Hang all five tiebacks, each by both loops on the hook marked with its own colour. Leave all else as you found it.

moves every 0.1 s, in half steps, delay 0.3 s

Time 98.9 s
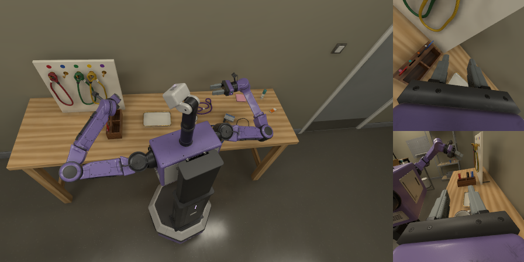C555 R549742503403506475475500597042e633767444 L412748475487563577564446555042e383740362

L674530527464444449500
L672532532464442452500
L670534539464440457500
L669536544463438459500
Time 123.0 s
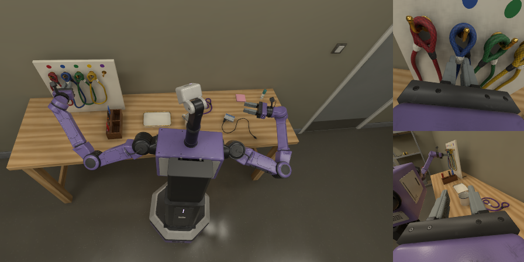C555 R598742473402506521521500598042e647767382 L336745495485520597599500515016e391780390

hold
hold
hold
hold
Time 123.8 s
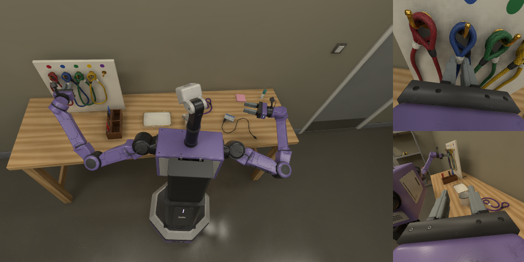C555 R598742473402506521521500598042e647767382 L336745495485520597599500515016e391780390

L527498472497500495500
L561500455493498486500
L598504449487498477500
L636510455481496467500
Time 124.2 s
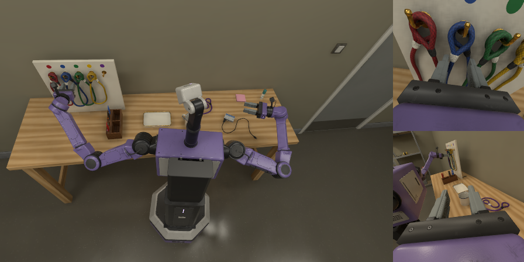C555 R598742473402506521521500598042e647767382 L336745494485521597599500515042e392781389

L661516472476494461500
L676522494474492457500
L681526509473490456500
L682528521472488454500
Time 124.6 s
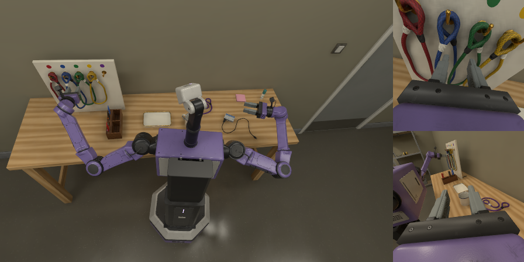C555 R598742473402506521521500598042e647767382 L351746487487529595598489517042e396785381

L681530527470486455500
L681530531470486455500
L681530534470484455500
L680530537468484456500
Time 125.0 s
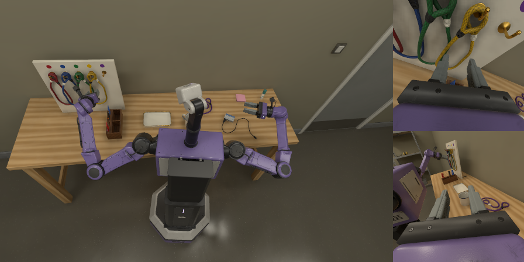C555 R598742473402506521521500598042e647767382 L376749487489543590593471525042e396784378

L677528539470482458500
L676528542469480461500
L676528542469478461500
L677528543468478463500
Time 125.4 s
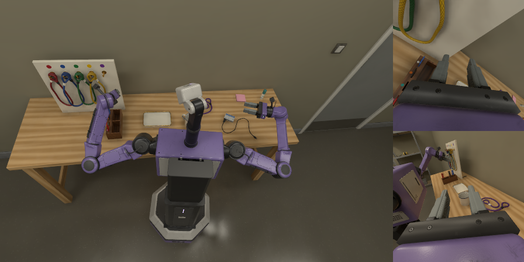C555 R598742473402506521521500598042e647767382 L404754492494559581581455538042e390775385

L676530544468476463500
L676530544467476464500
L676530544467474464500e553350649
L677532546467474464500e574374652
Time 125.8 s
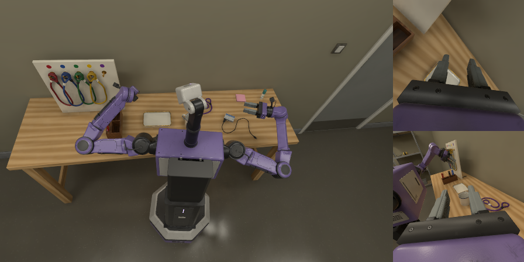C555 R598742473402506521521500598042e647767382 L432758499500572569565447555042e383756403

L677534546466472467500e594400653
L678536545466472467500
L678536545465470468500
L678538545465470468500
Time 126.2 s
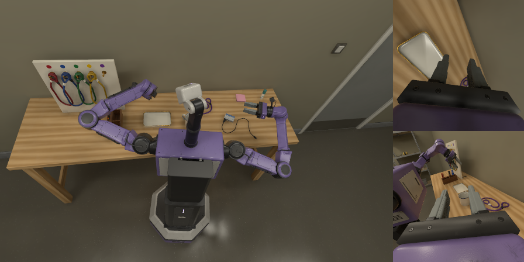C555 R598742473402506521521500598042e647767382 L459763505505583555546449573042e389731426

L677542546464470471500
L676548544465470473500
L673552544463468474500
L669560541462468475500
